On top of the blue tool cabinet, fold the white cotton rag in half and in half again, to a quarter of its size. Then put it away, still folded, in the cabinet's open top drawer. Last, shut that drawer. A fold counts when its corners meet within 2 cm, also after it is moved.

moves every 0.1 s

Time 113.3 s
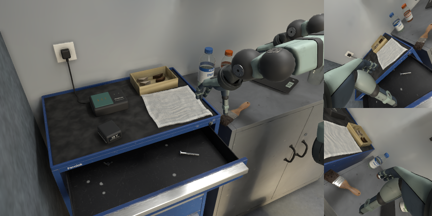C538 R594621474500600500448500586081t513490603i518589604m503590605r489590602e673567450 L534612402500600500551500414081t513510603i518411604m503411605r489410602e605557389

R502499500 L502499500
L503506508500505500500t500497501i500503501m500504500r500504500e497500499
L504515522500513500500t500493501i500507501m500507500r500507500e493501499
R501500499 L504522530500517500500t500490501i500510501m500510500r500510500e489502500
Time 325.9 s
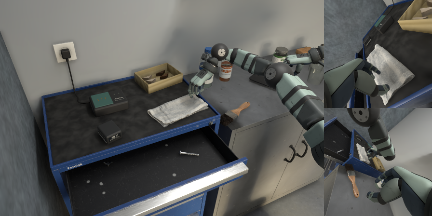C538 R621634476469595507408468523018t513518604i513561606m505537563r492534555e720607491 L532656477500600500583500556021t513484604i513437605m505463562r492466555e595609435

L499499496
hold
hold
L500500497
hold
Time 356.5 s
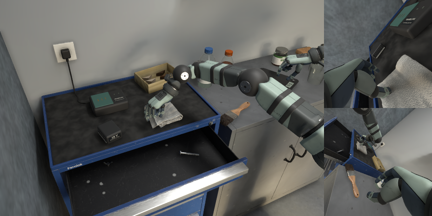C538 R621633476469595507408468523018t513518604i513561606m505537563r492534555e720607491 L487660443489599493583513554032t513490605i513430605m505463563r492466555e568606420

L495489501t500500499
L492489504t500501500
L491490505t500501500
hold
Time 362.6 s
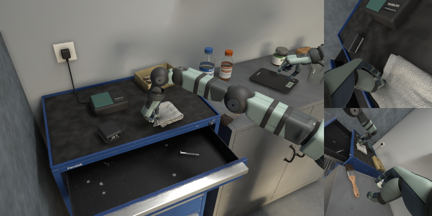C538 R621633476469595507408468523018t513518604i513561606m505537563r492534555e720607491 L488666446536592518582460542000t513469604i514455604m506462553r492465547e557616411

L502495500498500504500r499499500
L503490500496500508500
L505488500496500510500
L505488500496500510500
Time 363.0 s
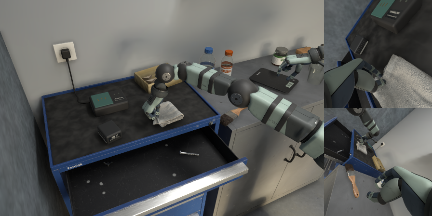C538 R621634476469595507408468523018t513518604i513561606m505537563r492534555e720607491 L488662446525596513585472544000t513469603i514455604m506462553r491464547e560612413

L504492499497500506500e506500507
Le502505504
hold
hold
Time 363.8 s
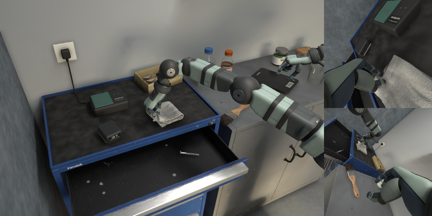C538 R621634476469595507408468523018t513518604i513561606m505537563r492534555e720607491 L489659447522597511586475544000t512469603i514455604m506462553r491464547e562610415

L507490501
L508490501
L509490502
L510491503
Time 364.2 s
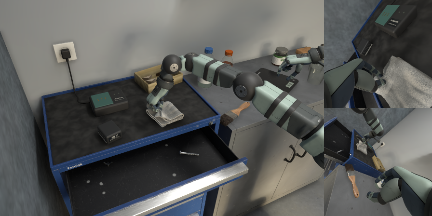C538 R621633476469595507408468523018t513518604i513561606m505537563r492534555e720607491 L492655449522597511586475544000t512469603i514455604m506462553r491464547e564607416

L510491502
hold
L503498499
hold
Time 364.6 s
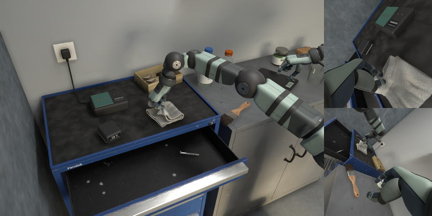C538 R621633476469595507408468523018t513518604i513561606m505537563r492534555e720607491 L494653449522597511586475544000t512469603i514455604m506462553r491464547e565605416

hold
hold
hold
L508495502
L513490505
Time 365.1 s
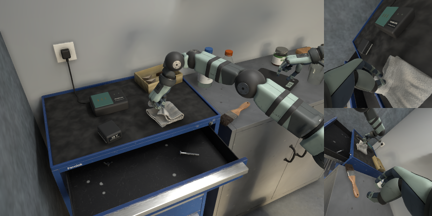C538 R621634476469595507408468523018t513518604i513561606m505537563r492534555e720607491 L495653450522597511586475544000t512469603i514455604m506462553r491464547e565604416

L515488506
L515489505
L516490506
L516492506
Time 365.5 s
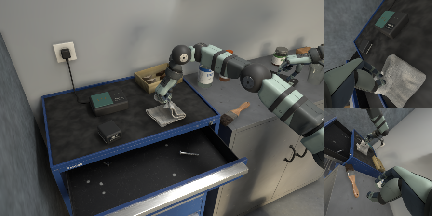C538 R621634476469595507408468523018t513518604i513561606m505537563r492534555e720607491 L501648453522597511586475544000t512469603i514455604m506462553r491464547e569600418

L516493507
L516493507
L516494507e509500507
L516495506e508501507
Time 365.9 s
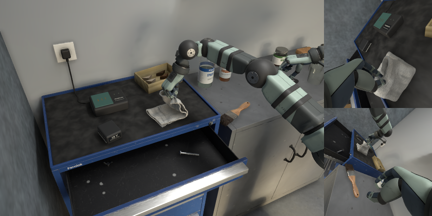C538 R621634476469595507408468523018t513518604i513561606m505537563r492534555e720607491 L507645457522597511586475544000t512469603i514455604m506462553r491464547e573598420

L510497503
L504498500
hold
hold
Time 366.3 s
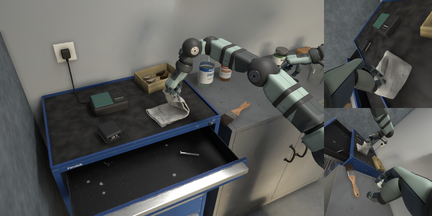C538 R621634476469595507408468523018t513518604i513561606m505537563r492534555e720607491 L509644458522597511586475544000t512469603i514455604m506462553r491464547e574597421

hold
hold
L506502501
L511504504
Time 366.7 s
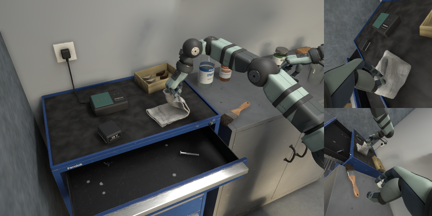C538 R621634476469595507408468523018t513518604i513561606m505537563r492534555e720607491 L511645459522597511586475544000t512469603i514455604m506462553r491464547e574597421

L512506505
L511506504e504497501
L510507503e503496500
L509507502500500501500e502497500
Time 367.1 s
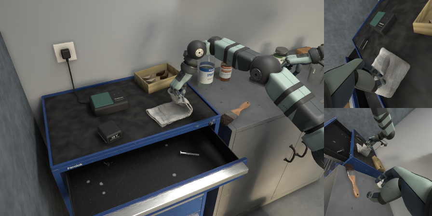C538 R621633476469595507408468523018t513518604i513561606m505537563r492534555e720607491 L515648462522597511586475544000t512469603i514455604m506462553r491464547e576595421

L507509501e501499500
L506508501i505526485
L504505500
Lt504472486
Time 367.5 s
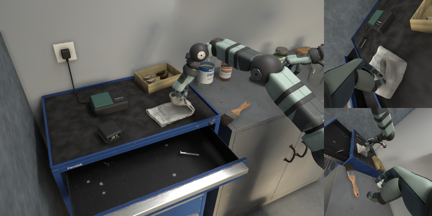C538 R621634476469595507408468523018t513518604i513561606m505537563r492534555e720607491 L517651463521597511586476544000t512469604i514455604m506462553r491464547e576594420

hold
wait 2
L493503493
L485506489
L481507487
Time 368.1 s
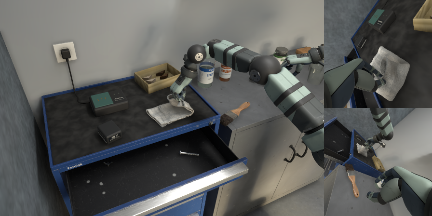C538 R622633476469595507408468523018t513518604i513561606m505537563r492534555e720607491 L513652461521597511586476544000t512469604i514455605m506462553r491464547e574595419

L482506487
L484506488
L485506490
L487506490
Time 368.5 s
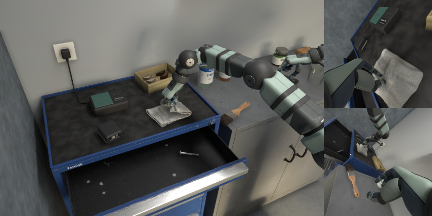C538 R621633476469595507408468523018t513518604i513561606m505537563r492534555e720607491 L505655456521597511586476544000t512469604i514455605m506462553r491464547e570599418

L488506491
L488506491
L489506491
L490505492
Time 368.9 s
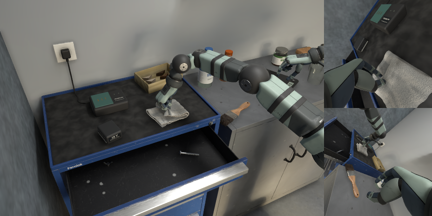C538 R621634476469595507408468523018t513518604i513561606m505537563r492534555e720607491 L500658453521597511586476544000t512469604i514455605m506462553r491464547e567602417

L492505492
L496503495
hold
hold
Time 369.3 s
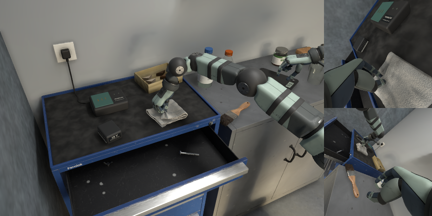C538 R621634476469595507408468523018t513518604i513561606m505537563r492534555e720607491 L497660451521597511586476544000t512469604i514455605m506462553r491464547e566603416

L502499498
hold
L501500498
L499501497499498501500
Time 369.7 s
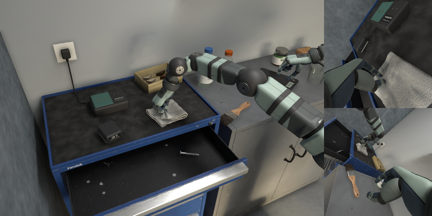C538 R621633476469595507408468523018t513518604i513561606m505537563r492534555e720607491 L497660451521597511586476544000t512469604i514455605m506462553r491464547e566603416

L497502496498495502500
L496503496498494503500
L496503496499494503500
L497503496499495503500
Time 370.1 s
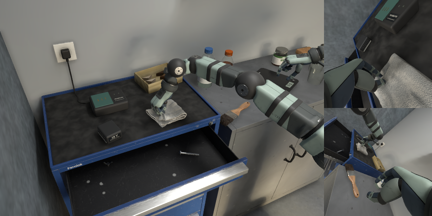C538 R621634476469595507408468523018t513518604i513561606m505537563r492534555e720607491 L495661450517598510584480551000t512469604i514455605m506462553r491464547e566608418

L498503496499496502500
L500502497i506527484
hold
hold
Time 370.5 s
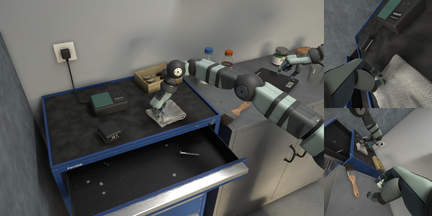C538 R621634476469595507408468523018t513518604i513561606m505537563r492534555e720607491 L493662450515598510582482555000t512469604i514455605m506462553r491464547e566610419

L502500497
L502500495
L501500494
L501500495
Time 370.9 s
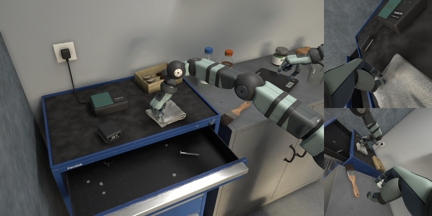C538 R621633476469595507408468523018t513518604i513561606m505537563r492534555e720607491 L493662448515598510582482555000t512469604i514455605m506462553r491464547e566609418

L502501496
L502500497
hold
hold
L500499498i506526485
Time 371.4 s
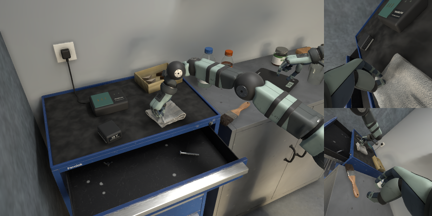C538 R621634476469595507408468523018t513518604i513561606m505537563r492534555e720607491 L493662448515598510582482555000t512469604i514455605m506462553r491464547e565608418

L499499497t503482493i503516492m500500502r501501502
L499500496t501504500i500495500m500501503r501501504
L499499496t501519501i499479501m500501508r501503506
L499499496t500522500i498476500m500501504r500502506
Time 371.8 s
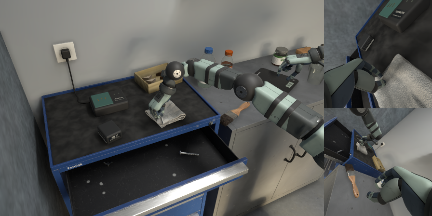C538 R621634476469595507408468523018t513518604i513561606m505537563r492534555e720607491 L492662447515598510582482555001t512471604i514452605m506463555r492465550e565609417

L499499496t501518500
L499499497t500507500i499493500m500500503
L499499497i500499500
L499499496i500501500
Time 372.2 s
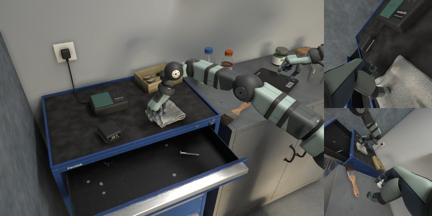C538 R621634476469595507408468523018t513518604i513561606m505537563r492534555e720607491 L491662447515598510582482555030t513490604i512431605m506464561r492467555e564609417

L499498496
L499498496
L499499497
L499499497
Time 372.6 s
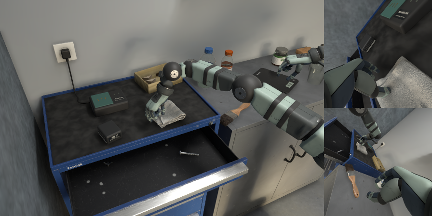C538 R621633476469595507408468523018t513518604i513561606m505537563r492534555e720607491 L490662446515598510582482555030t513490605i512432605m506463562r492467555e564610417

L499498496
L501492497499499502500
L503485499498499503500
L506482503498500504500
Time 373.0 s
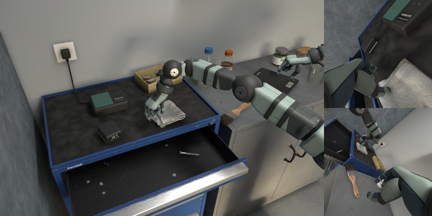C538 R621634476469595507408468523018t513518604i513561606m505537563r492534555e720607491 L489659445513599508582485556030t513490605i512432605m506463562r492467555e564609417

L509483505498500504500
L512484507498500504500
L515484510498500503500
L516483512498500503500
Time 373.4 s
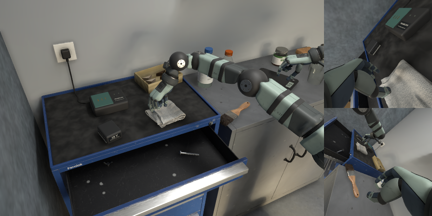C538 R621634476469595507408468523018t513518604i513561606m505537563r492534555e720607491 L493652449507600505582491556030t513490605i512432605m506463562r492467555e569606420

L515485511498500503500
L510490506498500502500
hold
hold
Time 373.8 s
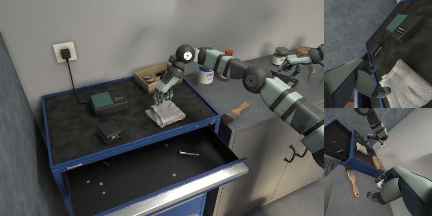C538 R621634476469595507408468523018t513518604i513561606m505537563r492534555e720607491 L497648453504600503583495556030t513490605i512432605m506463562r492467555e572605423

hold
hold
hold
L496507501498502503500t500497500i500504500
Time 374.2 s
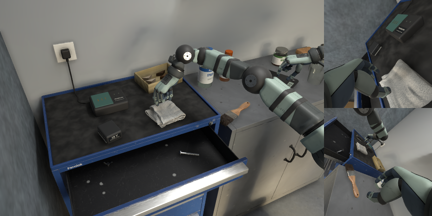C538 R621634476469595507408468523018t513518604i513561606m505537563r492534555e720607491 L497648453504600503583495556030t513490605i512432605m506463562r492467555e572605423

L489514504496504507500
L487518506496505508500t501487498i502513498m500500499r500499499
L488517505496505507500t500498500i500502500m500500501r500500501
L491515503497504505500t500495500i500505500m499500500r500500501
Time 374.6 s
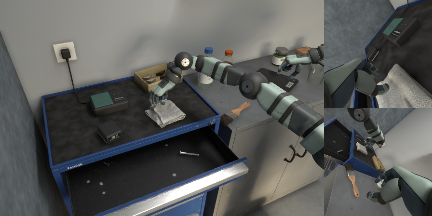C538 R621634476469595507408468523018t513518604i513561606m505537563r492534555e720607491 L491655455495600496586506550017t513482604i513441604m506463562r492466555e571613424

L494513501498502504500t499503501i499496501m500500501
L498512499499501502500
L501512498
L502512498
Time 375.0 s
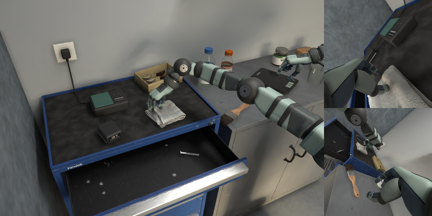C538 R621633476469595507408468523018t513518604i513561606m505537563r492534555e720607491 L489660456491599494587511548021t512484605i513437605m506463563r492466556e571617425

L502511498e498512499
L501506498e498509500
Le499505500
L502500498
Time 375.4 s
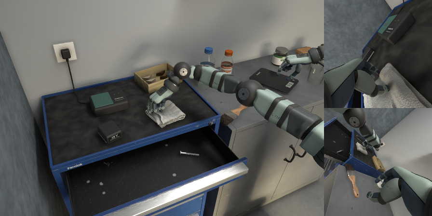C538 R621634476469595507408468523018t513518604i513561606m505537563r492534555e720607491 L489664456491599495587510548022t512485605i513437605m506463563r492466556e570620425

Lt501501500
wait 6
Lt501497500i500503500
L503499499t500495500i500505500
L504499500t500495500i500505500
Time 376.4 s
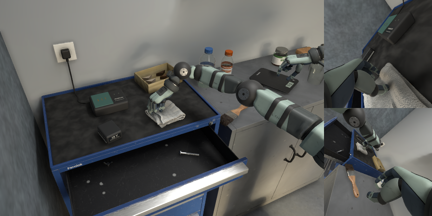C538 R621634476469595507408468523018t513518604i513561606m505537563r492534555e720607491 L489664456491599495587510548020t512483605i513438605m506463563r492466556e570620425

L505499500t500495500i500505500
L504500499t500495500i500505500
L504499499t500495500i500505500
L504499499t500495500i500505500
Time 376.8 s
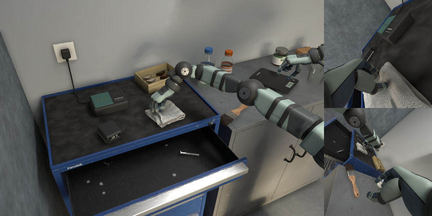C538 R621634476469595507408468523018t513518604i513561606m505537563r492534555e720607491 L490663457491599495587510548011t512477605i513445605m506463563r492466556e571619425

L504499499t501495500i501505500
L504500499t501495500i501505500
L504499499t501495500i501506500
L504499499t500495500i500505500
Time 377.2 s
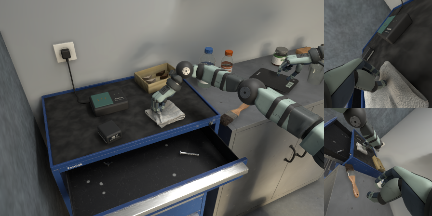C538 R621634476469595507408468523018t513518604i513561606m505537563r492534555e720607491 L491663457491599495587510548003t513472605i513450606m506463563r492466556e572619426

L504499499t500494500i500506500
Lt500494500i501506499
Lt500493499i501507498
Lt500491499i500504499
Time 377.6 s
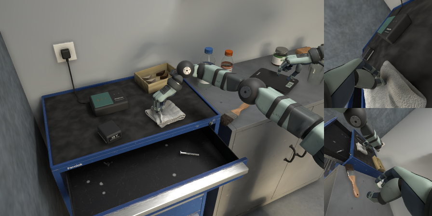C538 R621634476469595507408468523018t513518604i513561606m505537563r492534555e720607491 L492663458491599494587510548000t512469606i513453606m506463563r492466556e572618426

Lt500491497i501509497m500500499
Lt502485494i503516494m500500498r500500498
Lt502479491i504523491m500500497
Lt502478491i504523491m500500497r500500497
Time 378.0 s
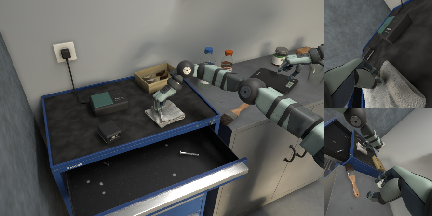C538 R621634476469595507408468523018t513518604i513561606m505537563r492534555e720607491 L492663458491599495587510548000t513468606i514453606m506463561r492466554e572618426

Lm500500497
Lm500500497r500500498
L502498498r500500498
L502495498m500500497r500500498
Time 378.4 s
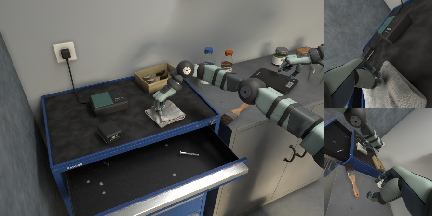C538 R621634476469595507408468523018t513518604i513561606m505537563r492534555e720607491 L492663458491599495587510548000t513468606i514454606m506463557r492466552e572618426

L502493498r500500498
L502493498m500500498r500500498
L502495498m500500498r500499498
L501497498r500499498
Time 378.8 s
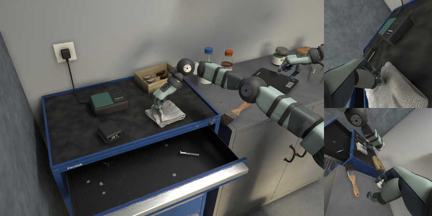C538 R621634476469595507408468523018t513518604i513561606m505537563r492534555e720607491 L492661458491599495587510548000t513468606i514454606m506463554r492466549e573617426

Lm500499498
Lr500499499
hold
Lr500499499
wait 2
L499499497
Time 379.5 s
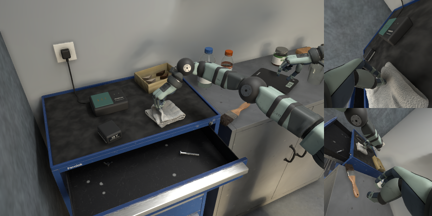C538 R621634476469595507408468523018t513518604i513561606m505537563r492534555e720607491 L492660458491599495587510548000t513468606i514454606m506462552r492464547e572617426

L497499497
L496500497
L495500498
L495499498
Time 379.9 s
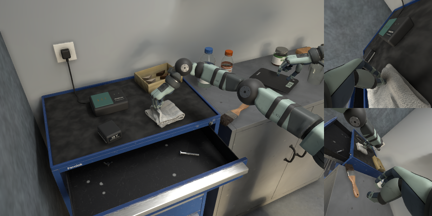C538 R621634476469595507408468523018t513518604i513561606m505537563r492534555e720607491 L490660458491599495587510548000t513468606i514454606m506462552r492464547e571619425

L496499497
hold
L500499498
hold
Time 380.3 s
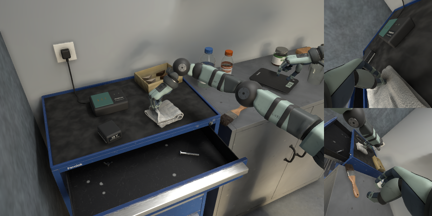C538 R621634476469595507408468523018t513518604i513561606m505537563r492534555e720607491 L488660458491599495587510548000t513468606i514454606m506462552r492464547e570620424

hold
hold
L502501497
L501503496t501487495i502511496m500500502r500500502
